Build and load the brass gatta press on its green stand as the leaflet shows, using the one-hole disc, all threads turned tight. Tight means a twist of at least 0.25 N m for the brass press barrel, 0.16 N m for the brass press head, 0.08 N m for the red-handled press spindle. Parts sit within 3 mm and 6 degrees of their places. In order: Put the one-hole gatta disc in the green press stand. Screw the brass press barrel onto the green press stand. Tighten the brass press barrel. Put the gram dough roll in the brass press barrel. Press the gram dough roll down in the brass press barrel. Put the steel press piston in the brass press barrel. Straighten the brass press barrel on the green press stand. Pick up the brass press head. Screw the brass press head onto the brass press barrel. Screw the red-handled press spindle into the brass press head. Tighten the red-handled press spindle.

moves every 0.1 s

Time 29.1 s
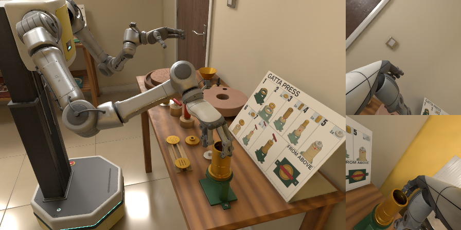C531 R528611395513597479551475418076t512507634i526603635m507596635r489545565e428599417 L499573554568515428427528437104t509510633i525388635m506387635r489387631e398631619

R465501521498500499500t499492500i498507500m500508500r500499506
R478499537i499500501m500503500r500499505
R498499543i500496501r500498504
R518500540i503491502r500499502
R535501530i508490502e531493519
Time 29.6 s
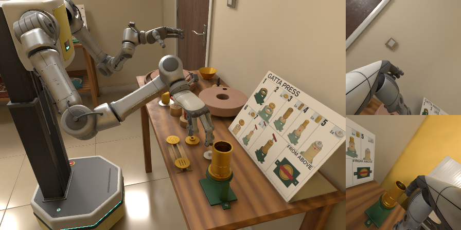C531 R523609411515596477547472416083t510501634i517599635m505600635r489543571e425606421 L498572554568514428427528437104t509510633i525388635m506387635r489387631e398631619

R546505517i513495501m502501500e532487516
R540505493m501501500
R526504472i502500500
R506503461i499502500m500506501
R485500463m499506501
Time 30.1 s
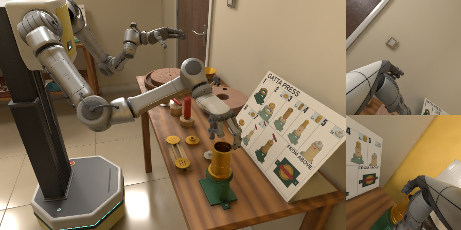C531 R538612404513597478551474418086t510501634i526600635m510605635r489543571e435599425 L500573554568515428428528437104t509510633i525388635m506387635r489387631e398631619

R469499472m497501501
R462498482m496495501
R462498498i498495501m497493501e472508485
R465497518i498490502m499496500
R479497533500500500500i500488502
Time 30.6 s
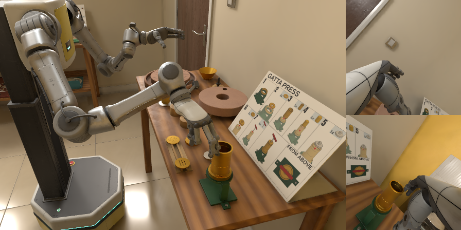C531 R520612400514597478550474417087t510501634i522606635m506601636r489543571e421603416 L499573554568514428427528437104t509510633i525388635m506387635r489387631e398632619

R500498540i502487502m501499499
R520500537i502492501
R534502528i505497501
R537501510i503501500
R536500492i501505500m502506501e527484509
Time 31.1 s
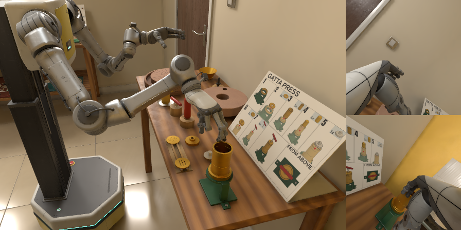C531 R533612414514596477550474418077t510501634i526596636m507593634r489543571e432604425 L500573555568514428428528437104t509510633i525388635m506387635r489387631e398631619

R526500475i500505499m501509501e516483499
R508501462m500512501e501488489
R488501460m498511501e486495482
R473499467i500501500m497505500
R464497482m496498500
